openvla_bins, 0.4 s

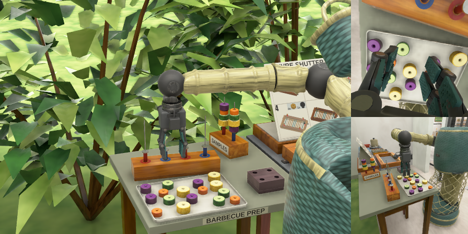R -9 111 1861, 1 94 35, 98 -8 18, 50. Camera 891, -1 -94 -35

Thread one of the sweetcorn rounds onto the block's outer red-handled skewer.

143 181 82 128 128 128 114
